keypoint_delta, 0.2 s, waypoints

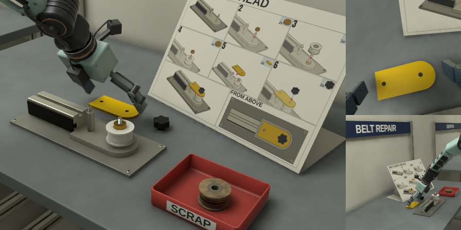R -107 478 908, 30 84 46, 84 0 -55, 138. Camera 504, 2 49 87, 100 -5 0

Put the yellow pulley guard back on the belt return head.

R501511503501500501501500500
